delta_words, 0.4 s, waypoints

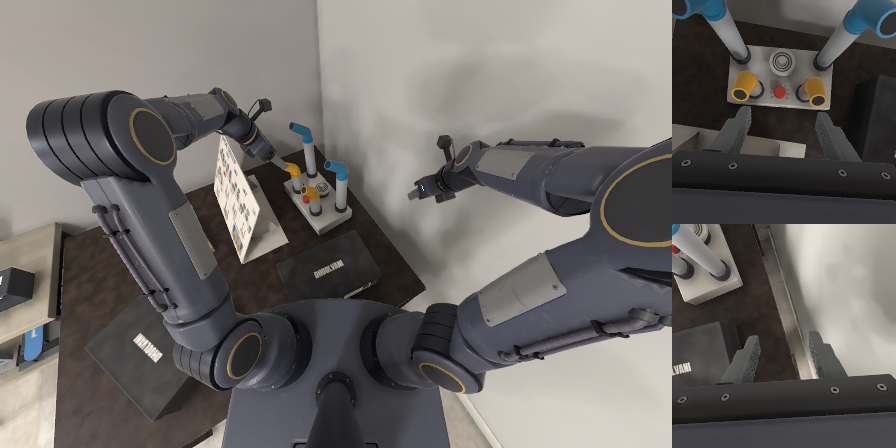R 247 510 410, -13 91 40, 95 0 30, 53. L -184 501 545, 38 89 26, 57 0 -82, 70. Base. Head 0 59. Camera 847, 0 86 52, 100 0 0

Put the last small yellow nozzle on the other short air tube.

done
